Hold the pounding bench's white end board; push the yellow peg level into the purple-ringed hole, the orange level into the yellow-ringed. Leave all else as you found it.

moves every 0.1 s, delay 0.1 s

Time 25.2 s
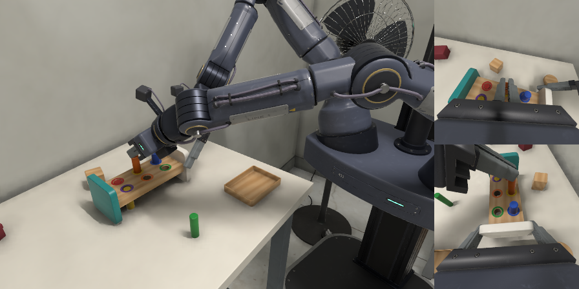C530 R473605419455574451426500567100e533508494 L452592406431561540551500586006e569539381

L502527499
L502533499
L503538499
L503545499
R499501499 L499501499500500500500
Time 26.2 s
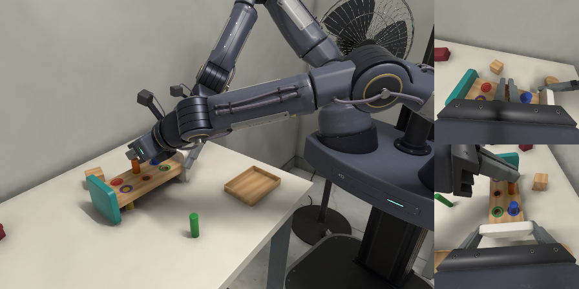C530 R472605419455574450426500567100e533508494 L451593406430558541551500586006e569539379

L503498499
L505499498
L505501498
L504504499
L503506500
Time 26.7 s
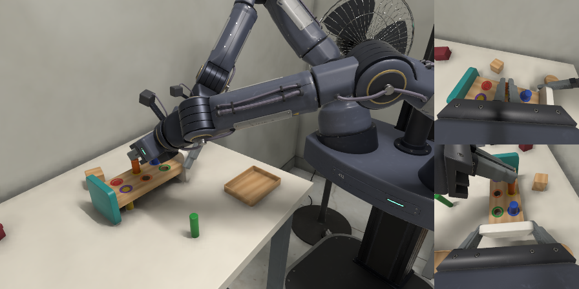C530 R472605419455574450426500567100e533508494 L453593406429558541551501586006e569538378

L503506499
L503508499
L503509499
L503510500
hold
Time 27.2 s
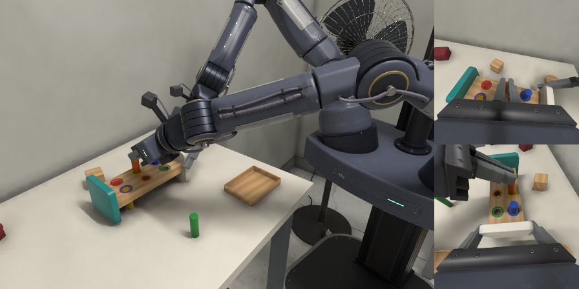C530 R472605419455574450426500567100e533508494 L453594406428556541551501586006e570537377

hold
hold
L502509500
L501510501
L500510501
L501508502
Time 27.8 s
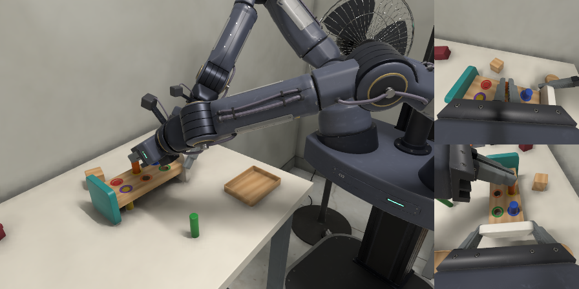C530 R472605419455574450426500567100e533508493 L452595406429557541551501586006e569539378

L501508502
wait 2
L501510501
L501512501
L501513501
L501515501
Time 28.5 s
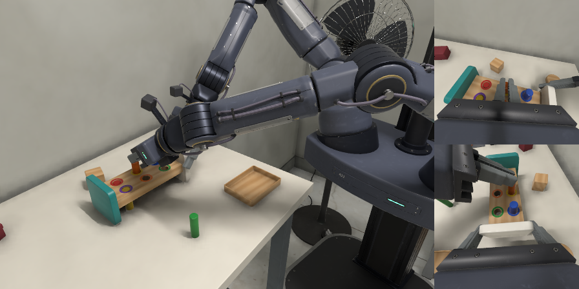C530 R472605419455574450426500567100e533508493 L452596406429557541551501586006e569539378

L501514501
L502510502
L502506501
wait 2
L501508500
L501512500
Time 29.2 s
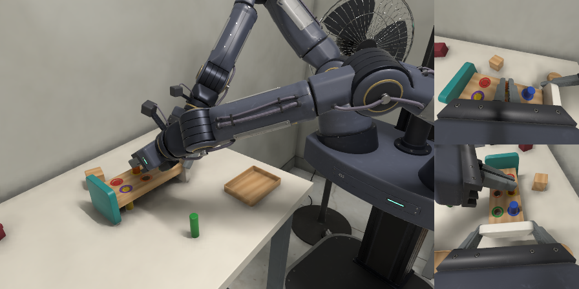C530 R472605419454574450426500567100e533508494 L452598406429557541551501586006e568541378

L502516500
L501514499
L501510499
L500508499
L501507500
